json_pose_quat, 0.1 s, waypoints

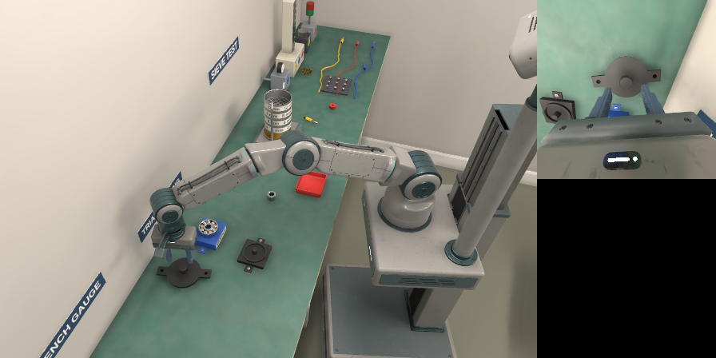R 724 218 888, 0 0 -100, 100 -4 0, 50. Base. Camera 430 909 1927, 4 -70 -71, -100 -5 -1
{"arm": {"position": [0.724, 0.218, 0.888], "rotation": [0.000, 0.719, 0.695, 0.003], "gripper": 0.050}, "base": [0.000, 0.000, 0.000]}

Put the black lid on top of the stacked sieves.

{"arm": {"position": [0.725, 0.219, 0.880], "rotation": [0.002, 0.717, 0.697, 0.002]}, "base": [0.000, 0.000, -0.001]}
